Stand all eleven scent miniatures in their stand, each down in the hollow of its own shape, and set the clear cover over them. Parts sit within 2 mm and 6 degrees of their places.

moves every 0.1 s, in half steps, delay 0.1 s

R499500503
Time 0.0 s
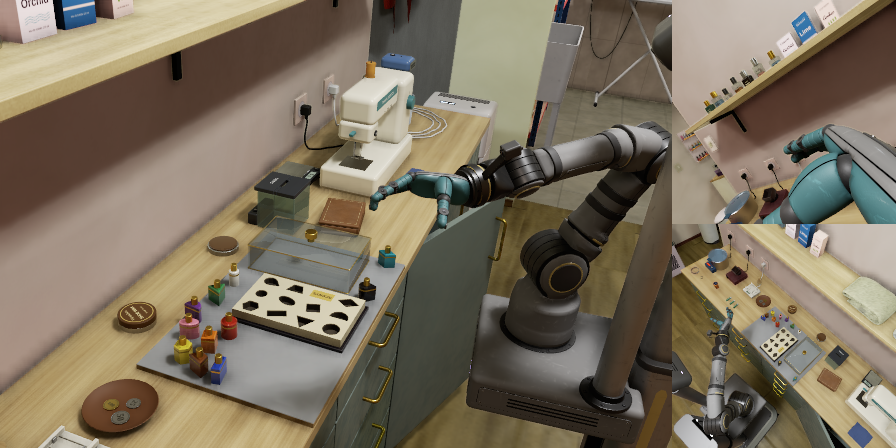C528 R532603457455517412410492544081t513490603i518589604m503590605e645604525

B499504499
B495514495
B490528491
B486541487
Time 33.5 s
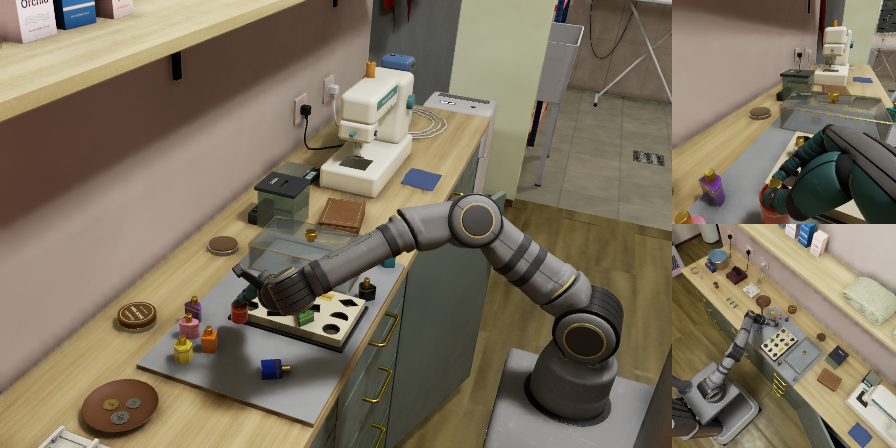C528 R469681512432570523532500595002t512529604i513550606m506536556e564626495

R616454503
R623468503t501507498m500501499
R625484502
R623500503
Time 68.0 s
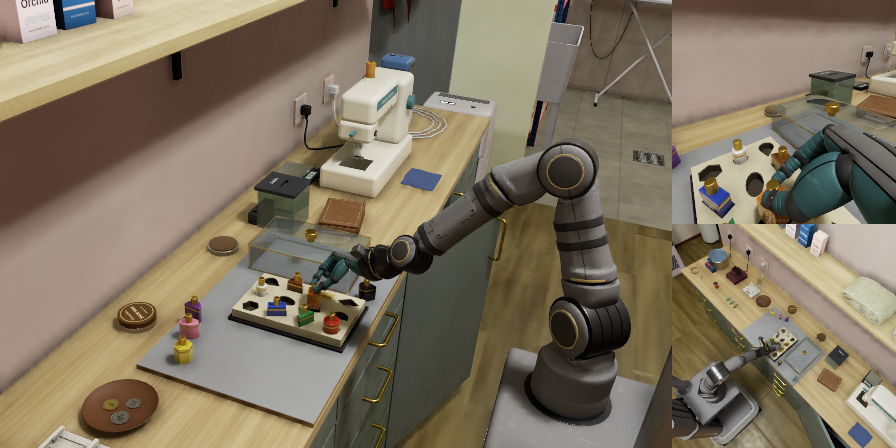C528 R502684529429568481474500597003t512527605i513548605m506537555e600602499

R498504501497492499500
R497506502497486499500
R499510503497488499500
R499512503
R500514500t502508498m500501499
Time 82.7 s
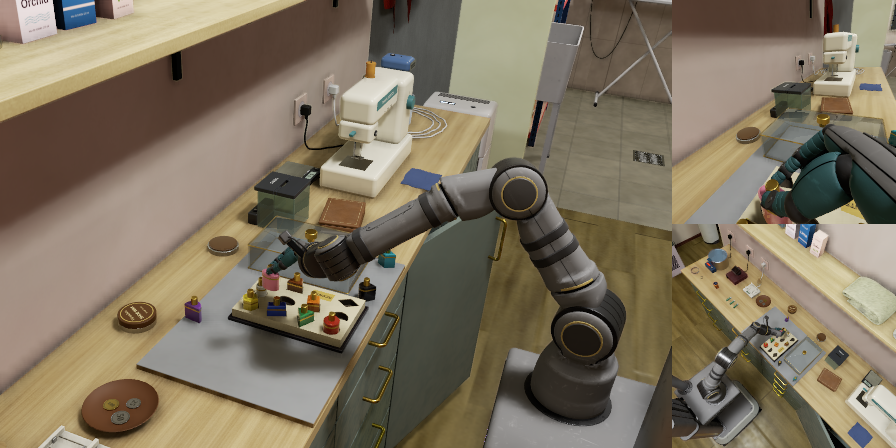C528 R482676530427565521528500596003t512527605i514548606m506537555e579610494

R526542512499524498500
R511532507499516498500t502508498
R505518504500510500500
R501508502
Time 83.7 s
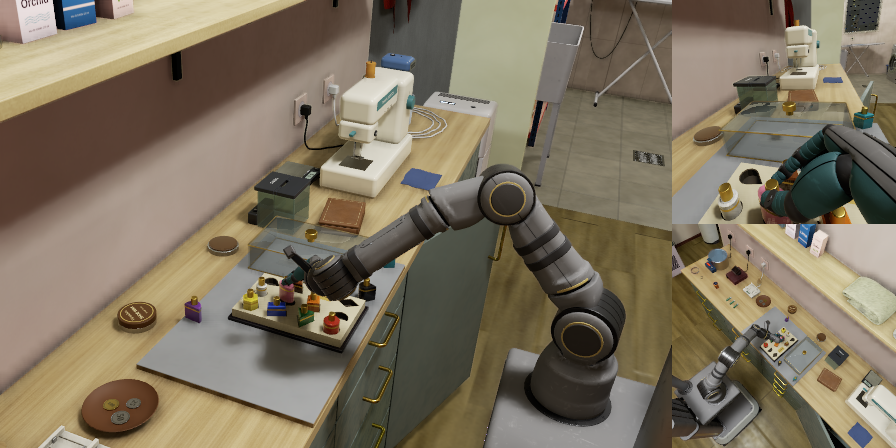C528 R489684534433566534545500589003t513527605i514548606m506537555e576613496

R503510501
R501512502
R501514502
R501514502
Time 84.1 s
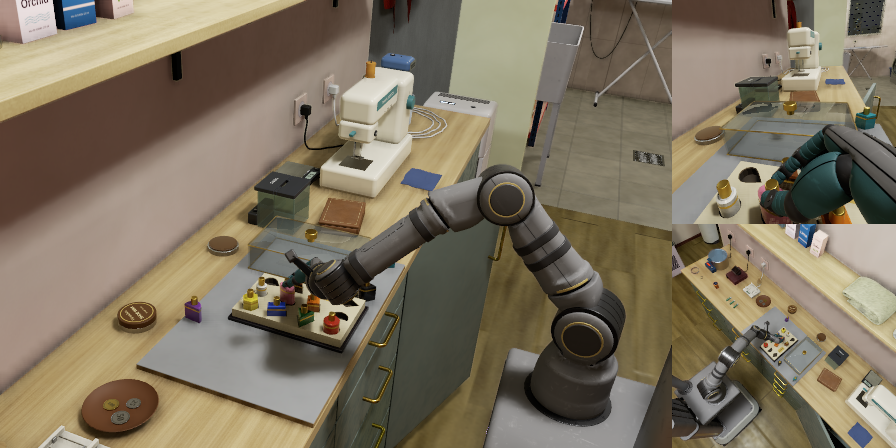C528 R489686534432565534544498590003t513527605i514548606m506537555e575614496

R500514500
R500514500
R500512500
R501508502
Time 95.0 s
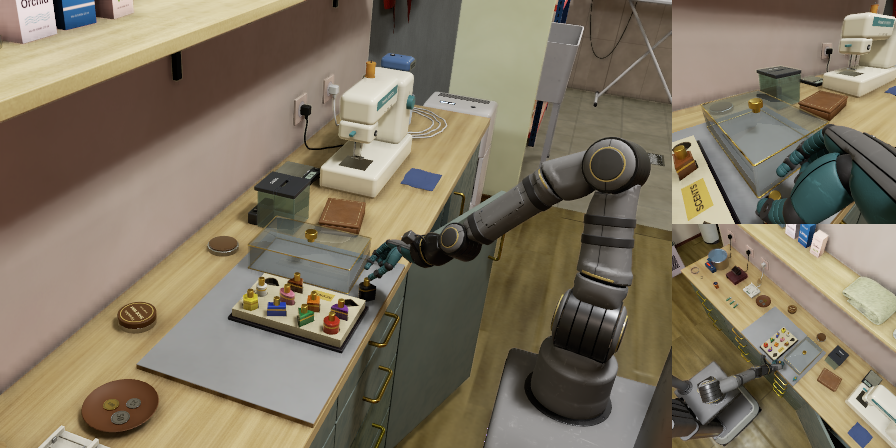C528 R531686550430571490487501599016t513519604i513559605m505536561e621602503

R564500606501530497500
R556500594501530497500
R549500582501530497500
R540500567502528496500
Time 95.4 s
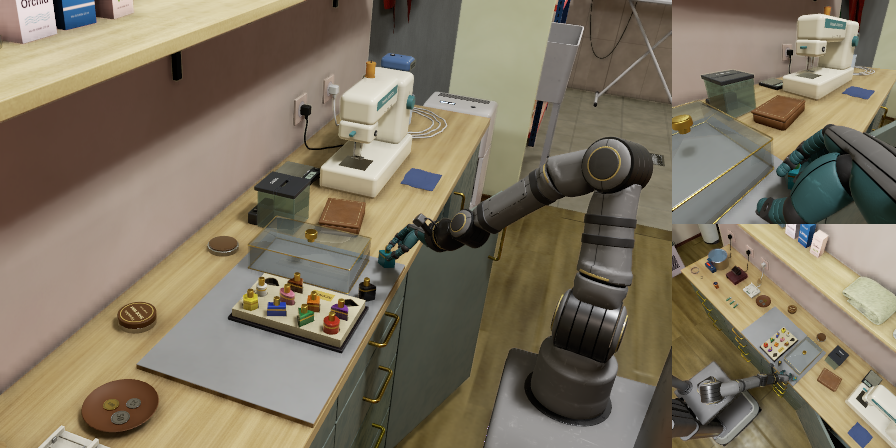C528 R543686569431572503505501600016t513520605i513559605m505536562e621602504

R530502554501524497500
R520502537502516499500
R512504523502510499500
R505502513502506499500
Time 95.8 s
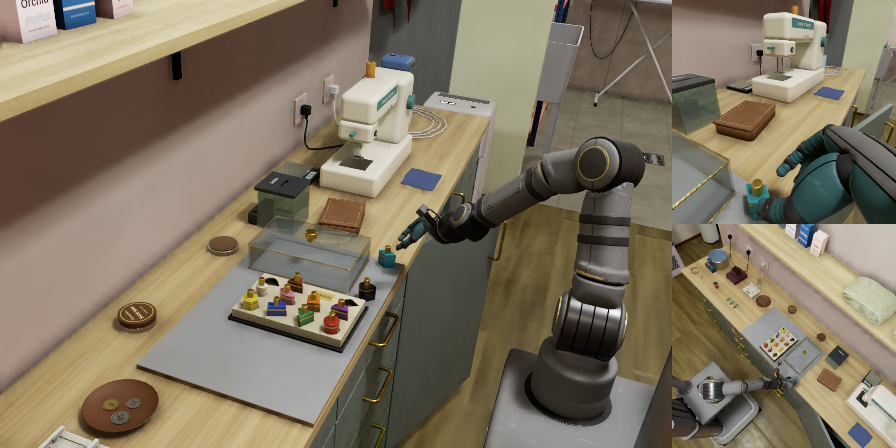C528 R549686579433573513520500598016t513520605i513559605m505536562e618602505

hold
R500500500
hold
hold
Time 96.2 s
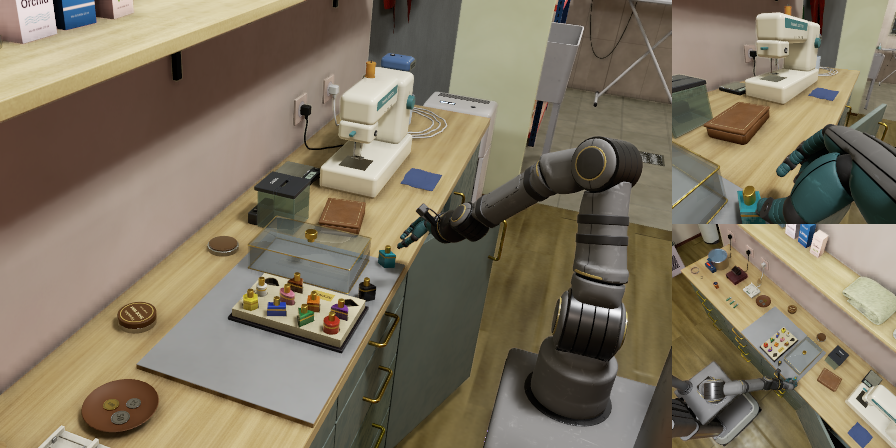C528 R550687581433573516522500597016t513520605i513559605m505536562e618603506

hold
hold
R488510503e501508518
R476520507e498516532
R467526508e492522542
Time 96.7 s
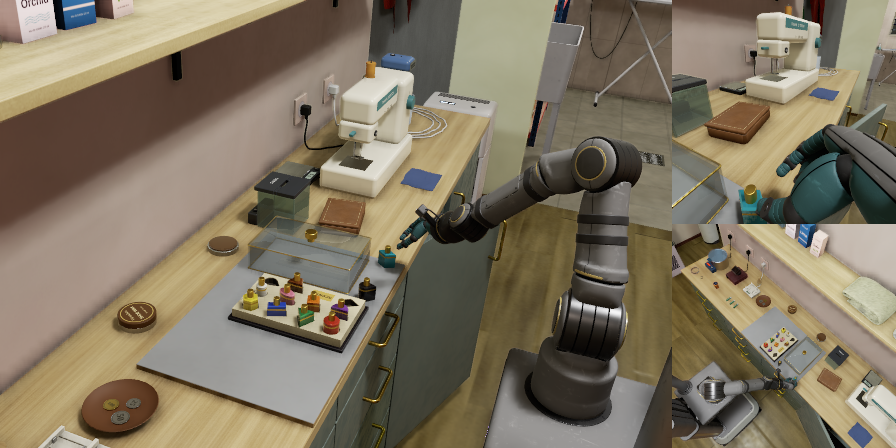C528 R549687581433573516522500597016t513520605i513559605m505536562e618603506

R467526508
R474520506
R483516506
R490508503
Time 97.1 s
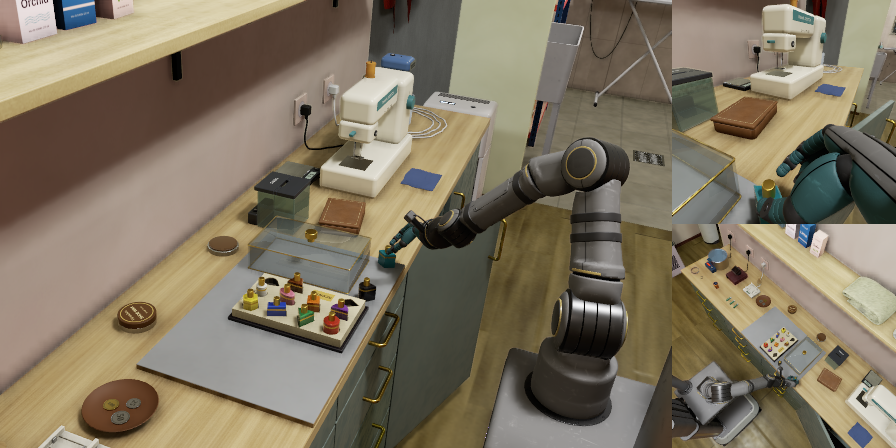C528 R544692582433573515522500598016t513520605i513559605m505536562e617606513

hold
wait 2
R498500501t500505500i500496500
hold
Rt500505500i500496500
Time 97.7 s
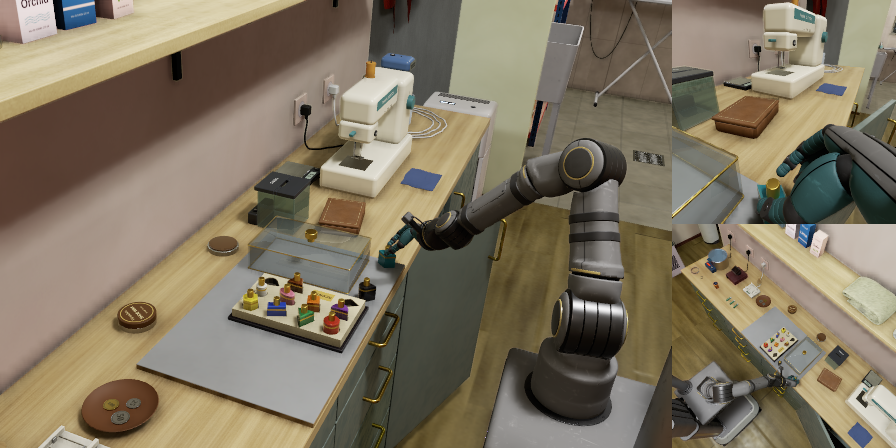C528 R543692583433573515522500597015t513520605i513559605m505536562e616607514

Rt500504500i500496500
Rt499504500i500496500
Rt499504500i500495500
Rt500505500i501495500
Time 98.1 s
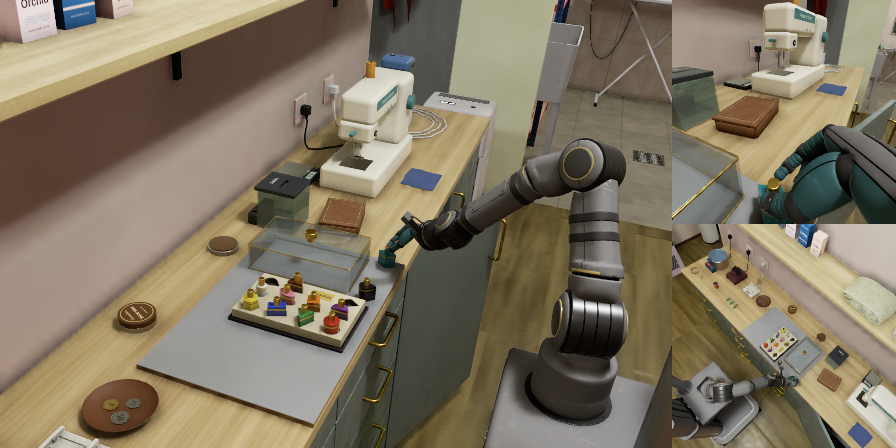C528 R543692583433573515522500597007t513526605i513554605m505536562e616607514

Rt500505500i500495500
Rt500502499i500498499
Rt501505498i501494498m500500499
Rt501507497i501493497m500500497
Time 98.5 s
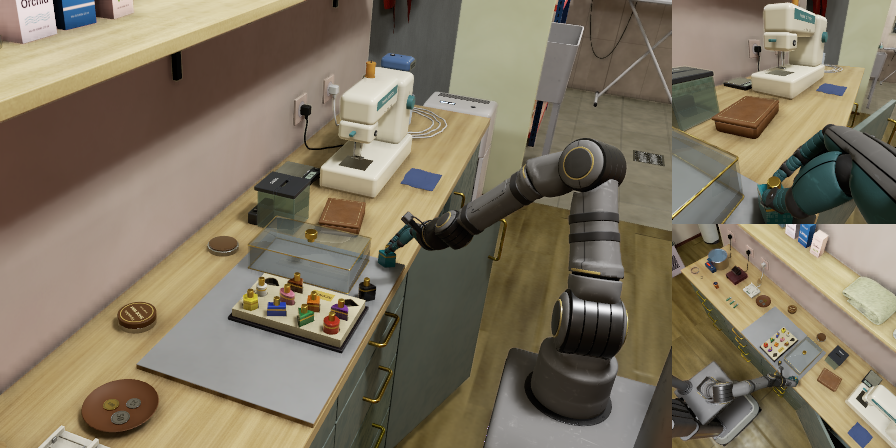C528 R543692583433573516522500597003t513529605i513551606m505536562e616607514

Rt501508498i501493498
R499494498m500500497
R499484498m500500497
R498470492
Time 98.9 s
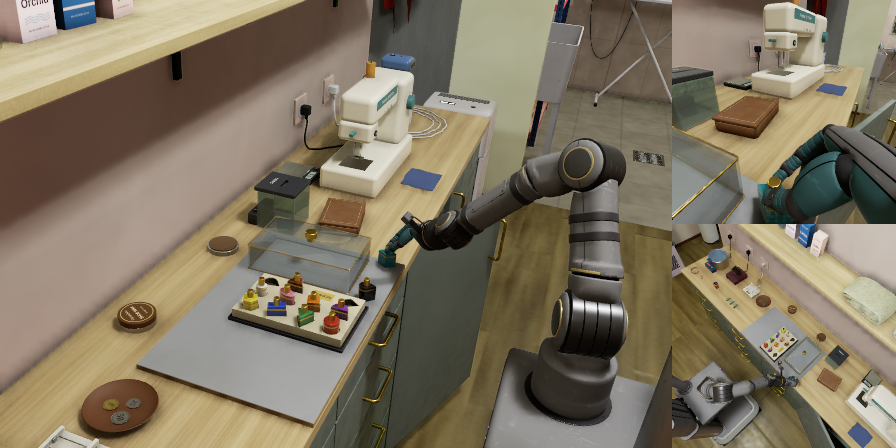C528 R543692583433573516522500597002t513529604i513550605m505537559e616607514

R498456480
R492446460500498500500m500500497
R486442438
R478448417
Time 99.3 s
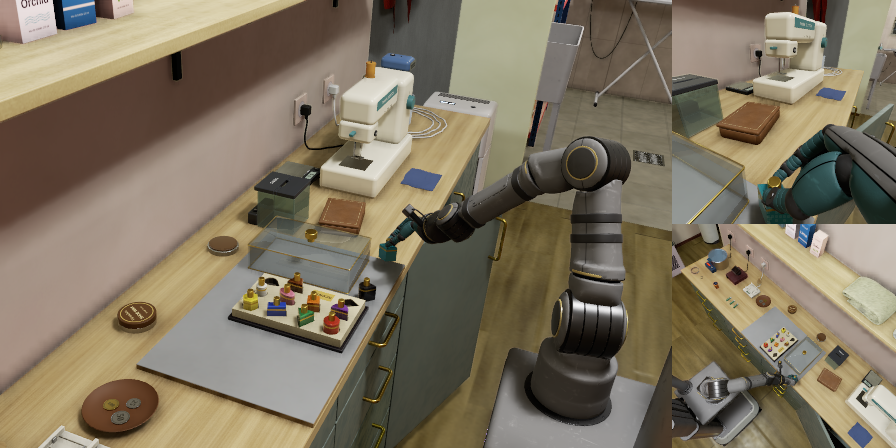C528 R542686579433573515522500598002t513529605i513550605m505537557e614603506

R470456399
R461468388500498500500
R455480385
R447492387
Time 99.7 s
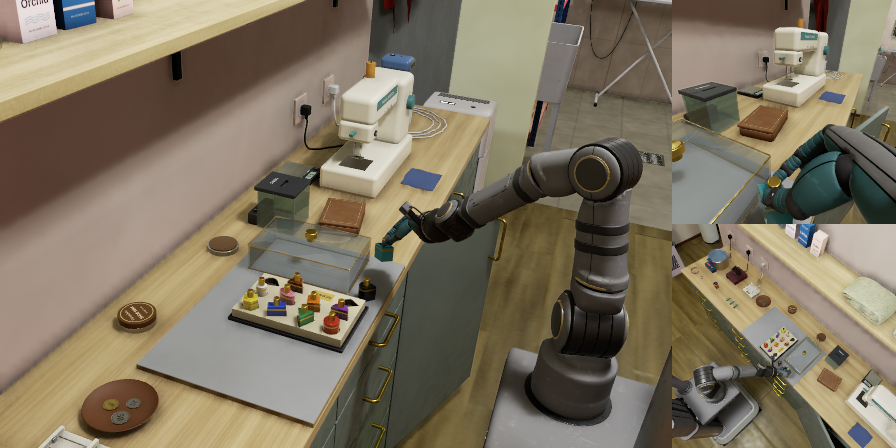C528 R538677563433573515521499598002t513529605i513550605m505537555e610597487

R441502393497498499500
R439512406
R441522421497498499500
R451528441500498500500
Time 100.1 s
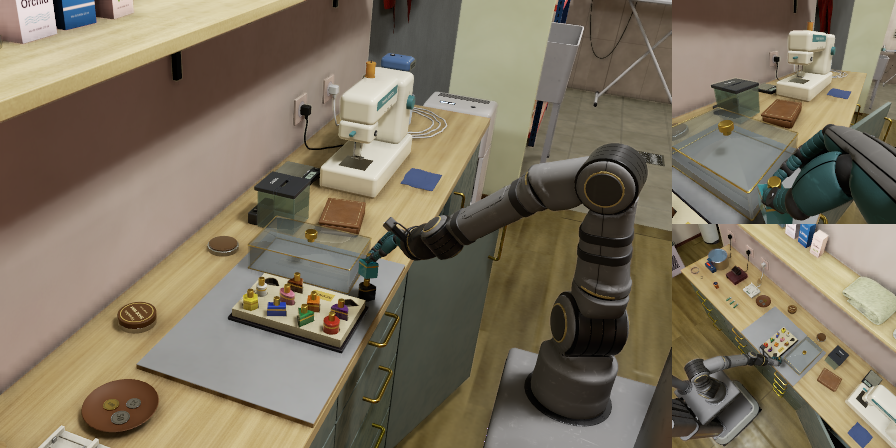C528 R528677544433573514520500598002t513529605i513550605m505537555e608597479

R461534458500498500500e486512578
R474532476
R484524489498498501500
R493514497
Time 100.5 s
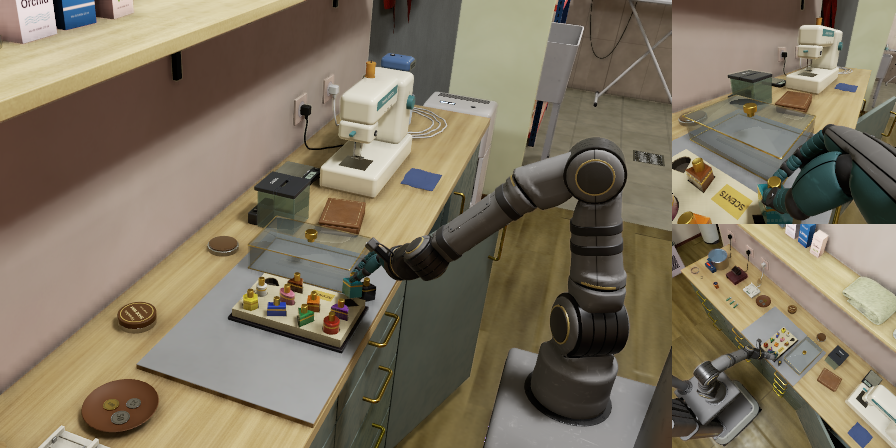C528 R521683535433573513519500598002t513529605i513550605m505537555e606598491

R497508499
hold
hold
hold
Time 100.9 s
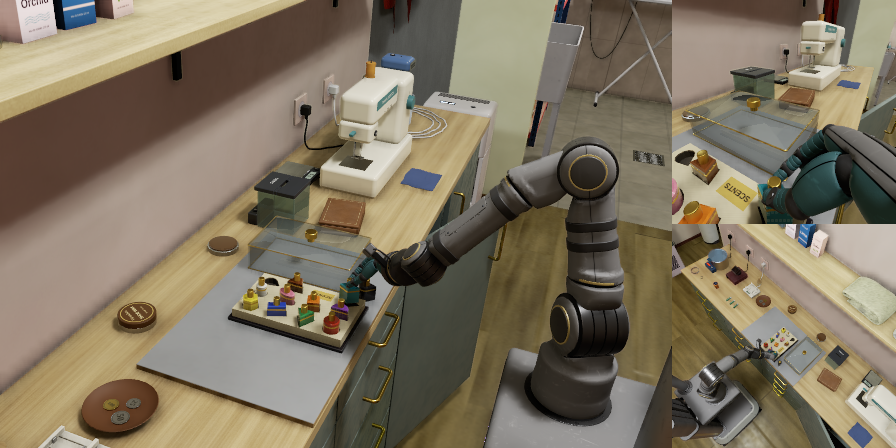C528 R520685534433573513519500598002t513529605i513550605m505537555e605599494

hold
R499504498504504500500
R498508497507506500500
R498512497505506501500
R500512500
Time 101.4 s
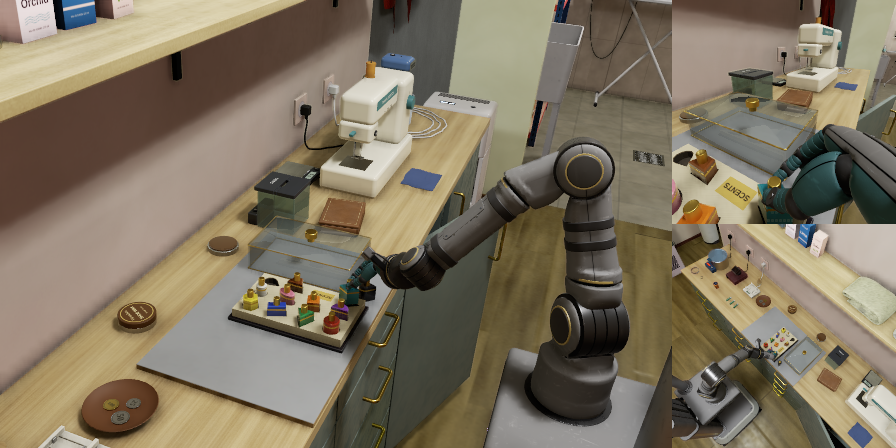C528 R520685534433573516521498598002t513529605i513550605m505537555e604600496

R500514500
R500514500
R500514500
R501514502
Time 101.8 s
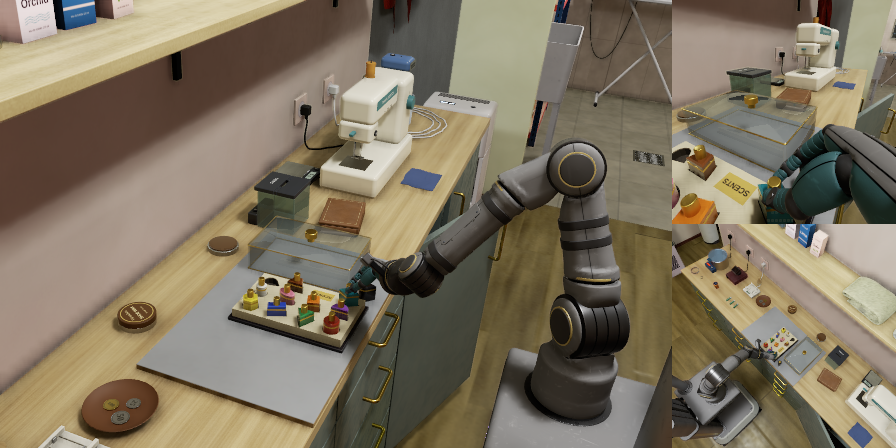C528 R520688534433572517522497598002t513529605i513550605m505537555e603601499

R501512502
R498508501
hold
hold
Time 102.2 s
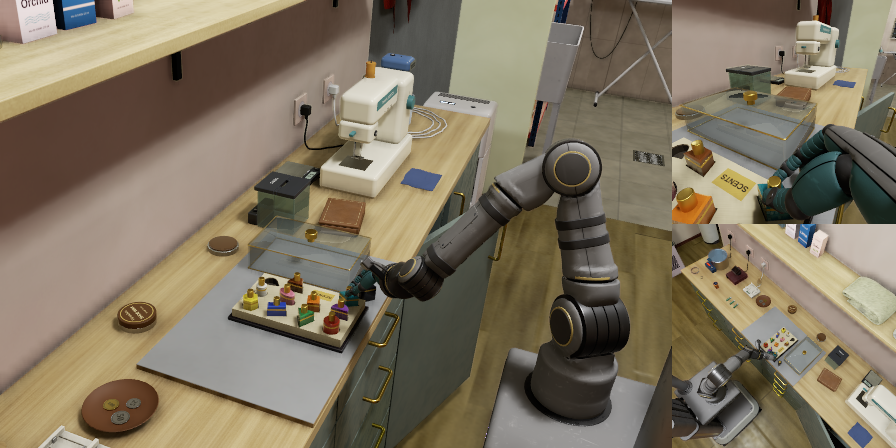C528 R520690534433572517522497598002t513529605i513550605m505537555e602602502

Rt500506498i501494498
R498500501t500503499i500497499
Rt500499500i500501500
R501498502
R502492503500494500500t500498500i500502500
R506488506500488500500t500498500i500502500
R516482516501480502500t500496500i500504500
R528480527499474503500t500492500i500506500m500500502
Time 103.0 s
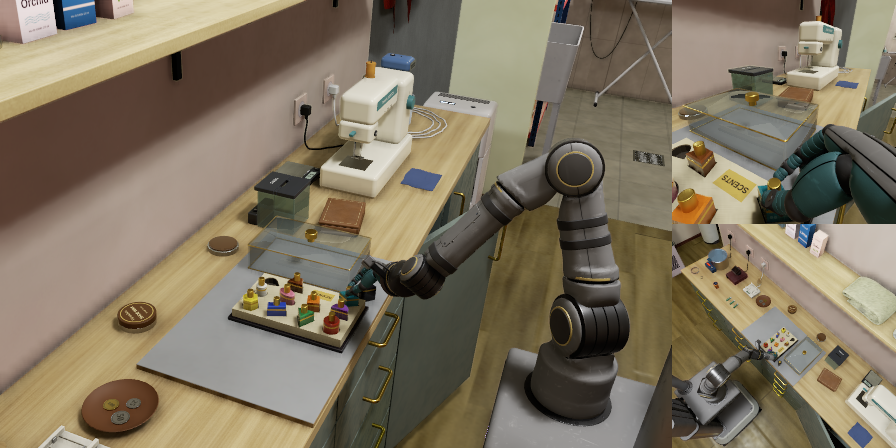C528 R520689534432572515519497598005t513527605i513553605m505537555e603601500

R543482544499468503500
R552490555498464501500m500500506e539488467
R558502558496462500500
R554506556495462499500m500500505
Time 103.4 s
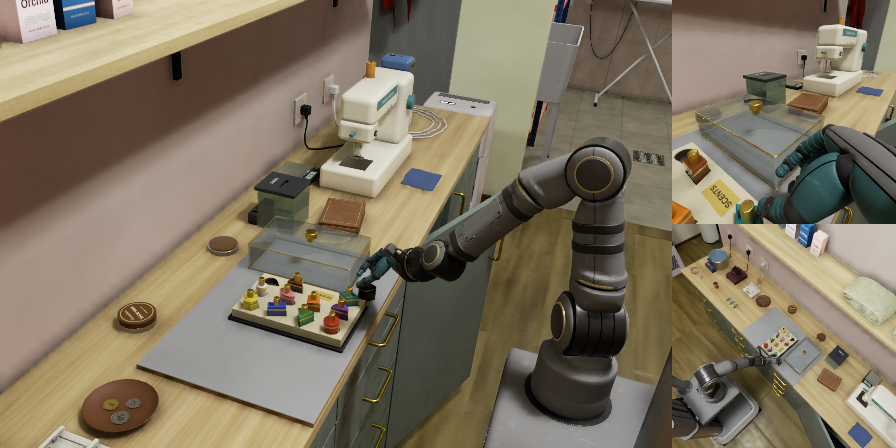C528 R526685540429571503501498600015t513520605i513558605m505537557e609598491

R545504548497464499500m500500502
R534500541500470500500m500500501
R522500529501480502500
R513502518501486502500m500500501
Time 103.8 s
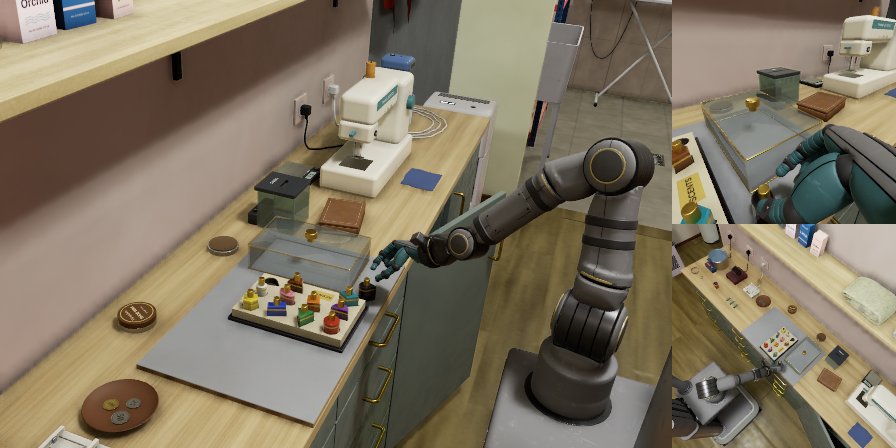C528 R534686548431571486480500598016t512519605i513559605m505536562e622601500

R506502510
hold
hold
hold
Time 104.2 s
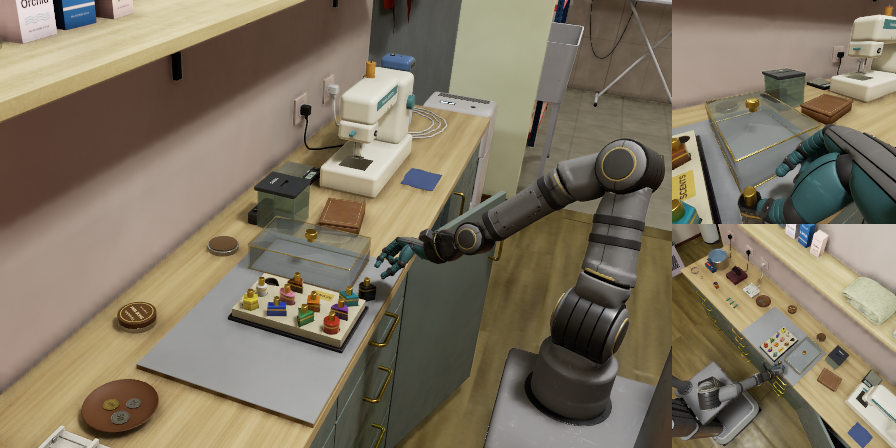C528 R536687550431570482474499597016t512519605i513559605m505536562e628604505

R488510496
R477520493
R467526492499500498500
R467526492
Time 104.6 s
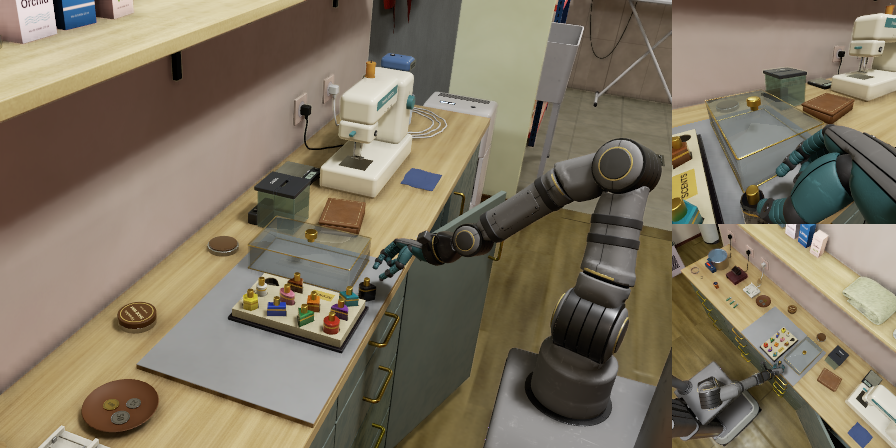C528 R535688550431570482474500597016t512519605i513559605m505536563e626604506

R474520495
R482514497
R490508499
hold
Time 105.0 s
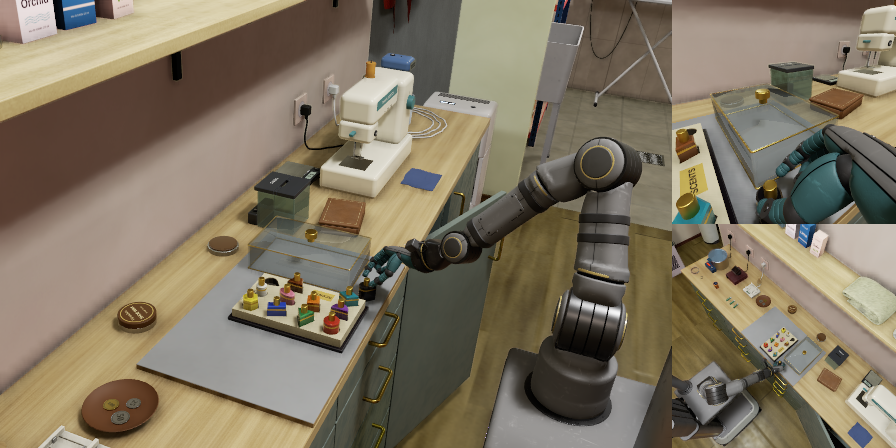C528 R530692549432571482474500597016t512519605i513559605m505536563e620605509

hold
hold
Rt500506500i499495500
hold
Ri500494500
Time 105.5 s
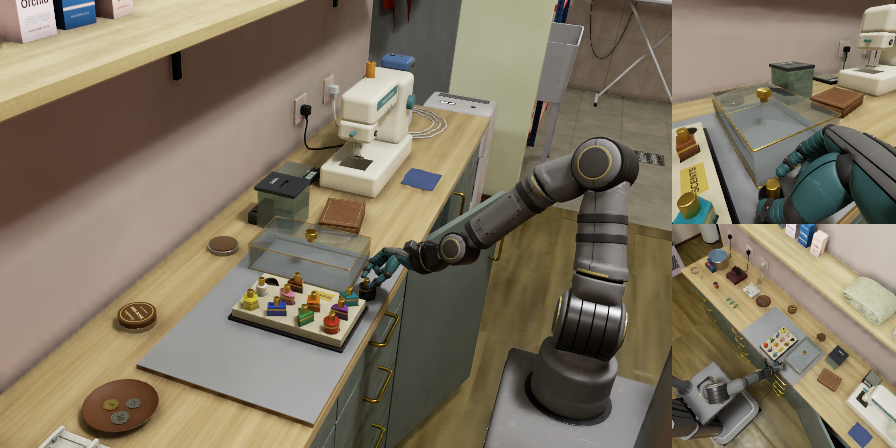C528 R529692549432571482474500597015t513520605i513558605m505536563e619605510

Rt500505500i501494500
Rt500505500i501494500
Rt500505500i501494500
Rt500501500
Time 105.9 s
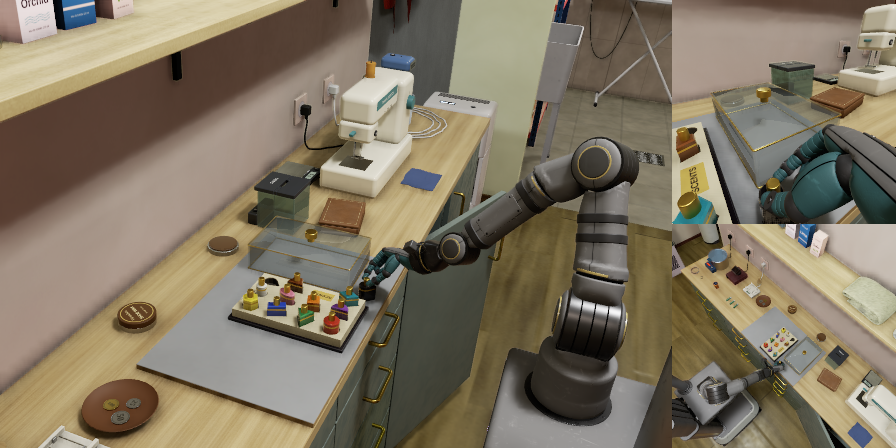C528 R529692549432571482474500597004t513527605i513551606m505536563e619605510

Rt500504498i500495498m500500499
Rt501508497i501493497m500500497
hold
R497494499500502500500t501509498i501493498m500500497
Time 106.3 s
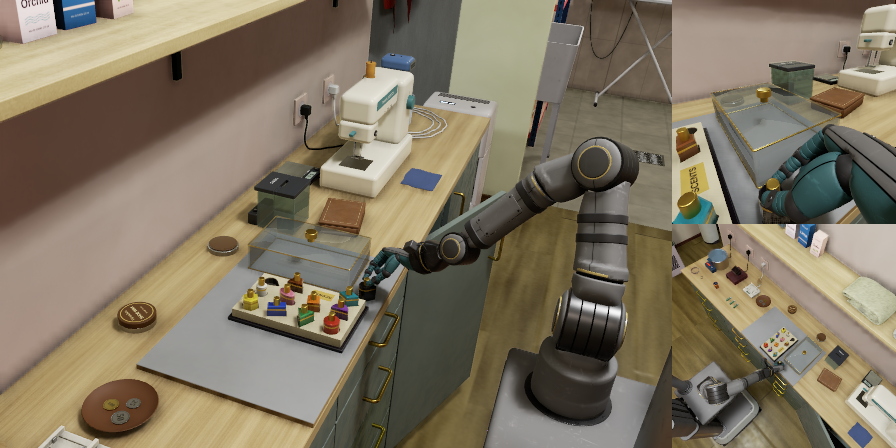C528 R529692549432571482474500597003t513527604i513549605m505537561e619605510

R499486498500506500500t501508498m500500497
R498470497500510500500i501492498
R497456495500516500500
R486440492500520500500m500500497
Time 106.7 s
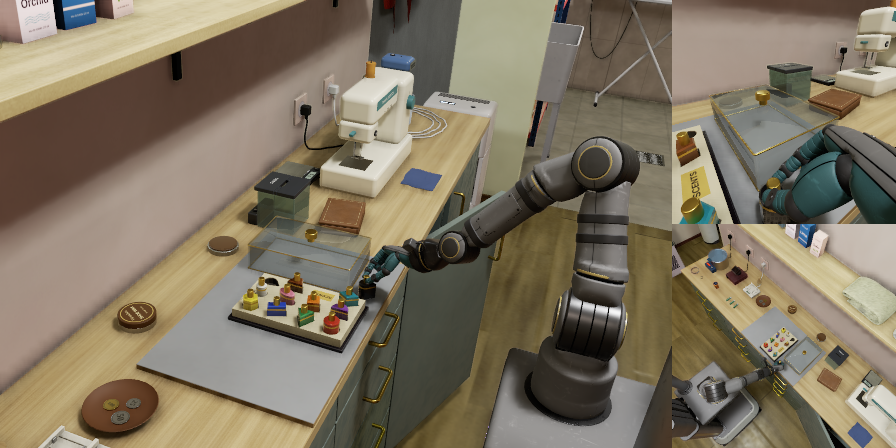C528 R529690548431571484477500597002t513528604i513549606m505537558e618603506

R470432485500524500500
R453432484500524500500
R441444484501520502500
R437458489501516502500
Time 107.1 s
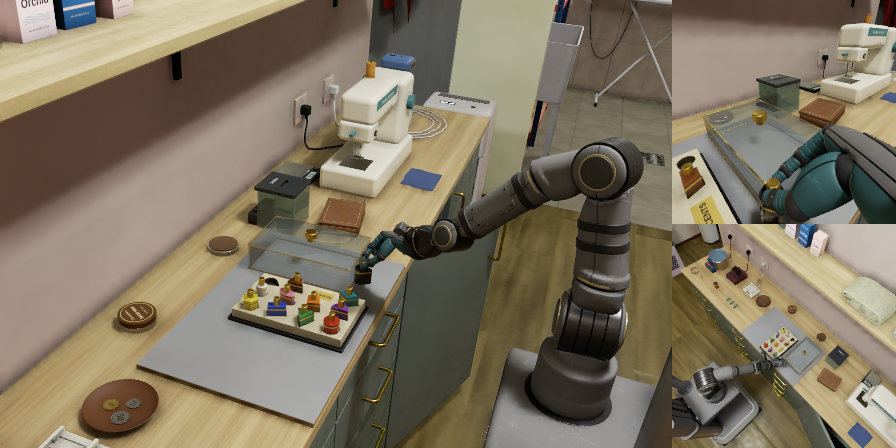C528 R525680547430571493490500600002t513528604i513549606m506537555e611597489

R433470493499516503500
R416478496498520501500
R398484498499524498500
R389494501499526498500
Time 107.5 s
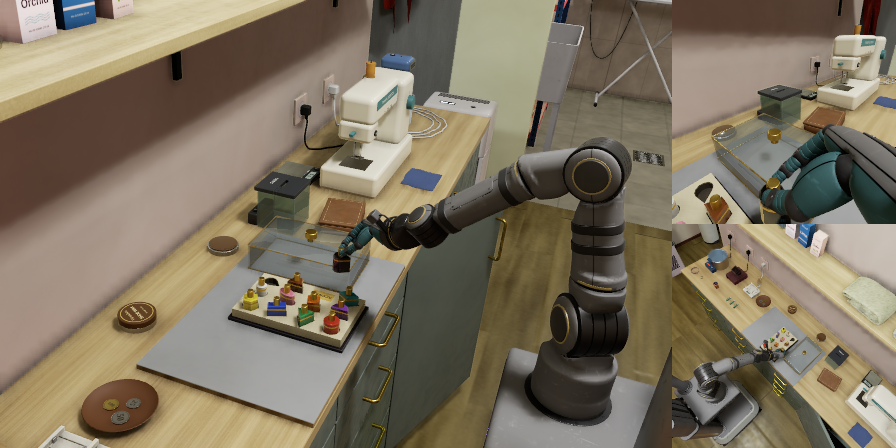C528 R513672545428569501500499600002t513528604i513549606m506537555e607598491

R387504507499528498500
R390514515500528500500
R396524518500528500500
R415536518500526500500
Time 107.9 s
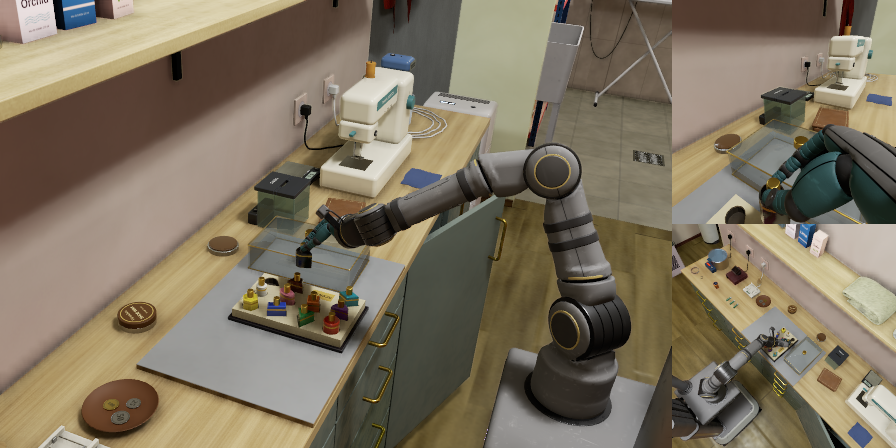C528 R493672547430570512516500599002t513528604i513549606m506537555e594607506

R435544516500526500500
R461548512501522502500
R476544507501518502500
R490532503501512502500
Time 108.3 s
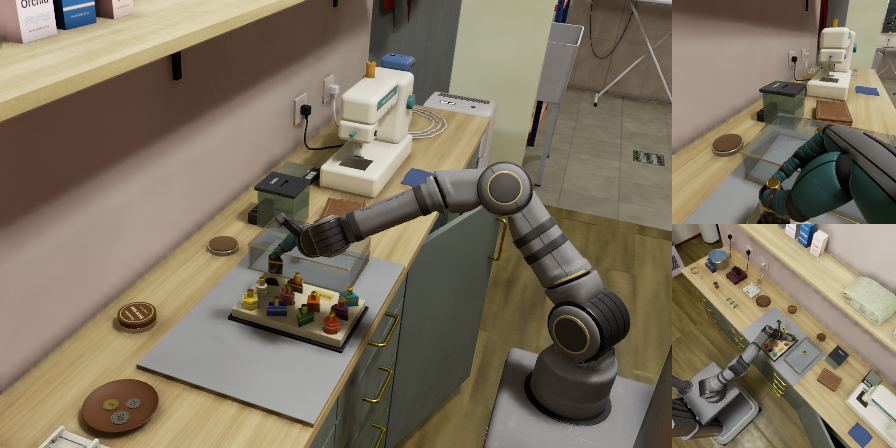C528 R481680550433571522531500595002t513528604i513549606m506537555e578620511

R497520502501508502500
hold
R501504502500502500500
hold
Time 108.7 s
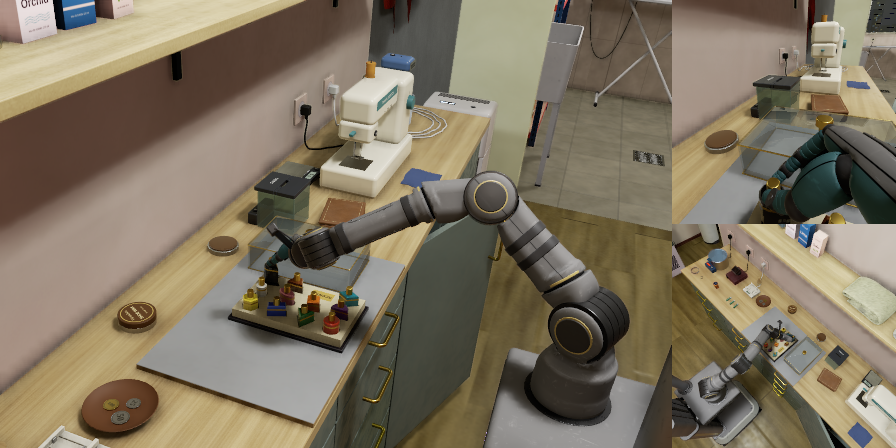C528 R479684550434570526537500593002t513528604i513549606m506537555e575623511

hold
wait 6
R502502499502496499500
R502506499503492498500
R503510501503492498500
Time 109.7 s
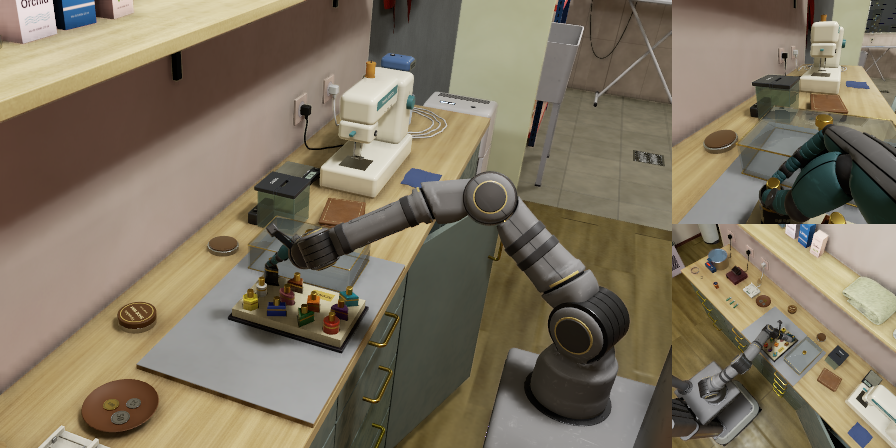C528 R479685550434570526537500593002t513528604i513549606m506537555e574623511

R501512502
R501514502
R500514500
R500514500
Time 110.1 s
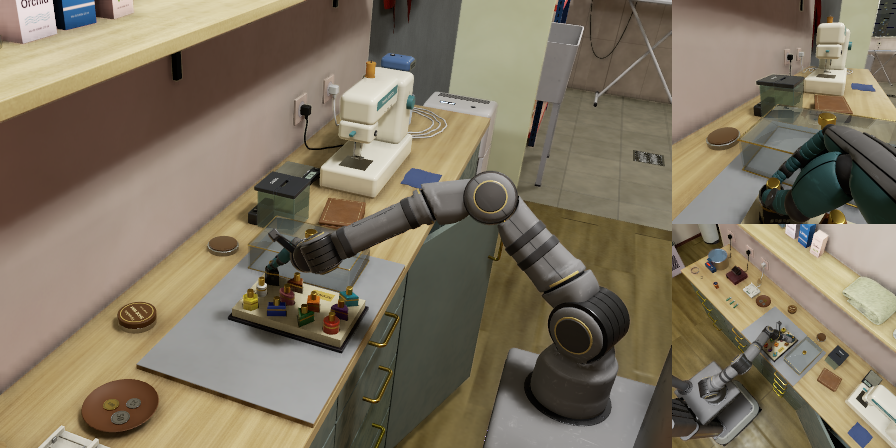C528 R479687550434571525534498594002t513528604i513549606m506537555e575623511

R500512500
R500512500
hold
hold
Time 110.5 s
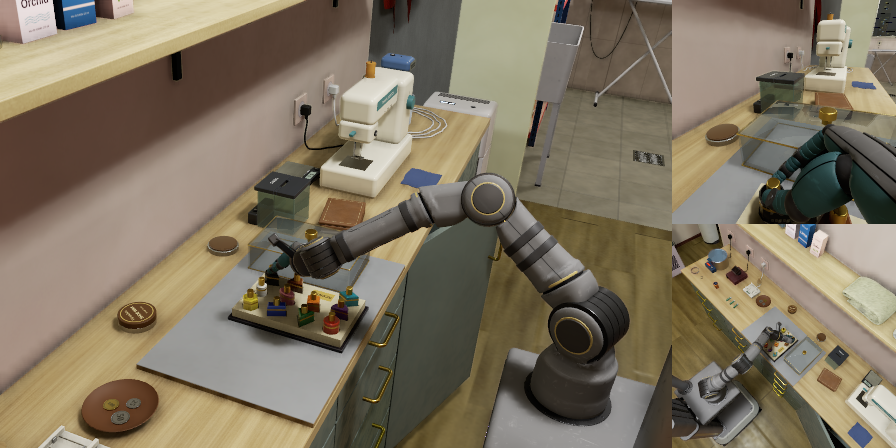C528 R479689550434571525534498594002t513528604i513549606m506537555e574624512

hold
hold
Rt500507498i502491497m500501499
R499502503
hold
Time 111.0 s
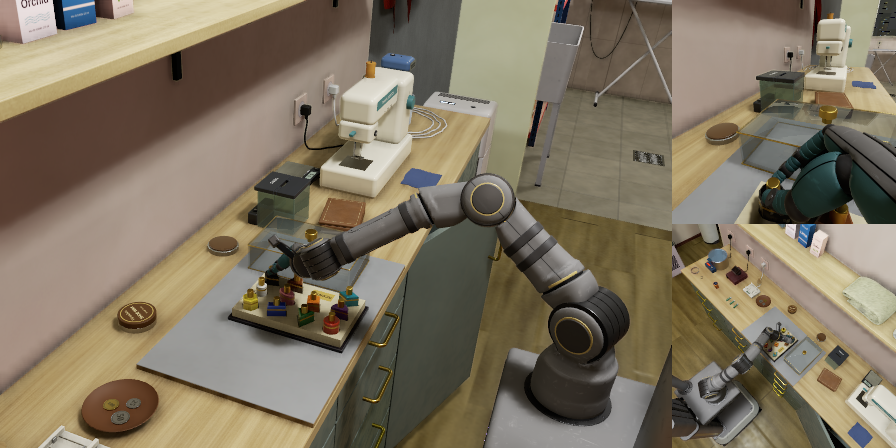C528 R479689550434571525534498594003t513528604i514549606m506537555e574625512

hold
R500500500t500506499i500493498
Rt500503499i500497499
Rt500500499i500501500
R500498500t500499500
R503490501t500498500i500502500
R508480502t500497500i500502500
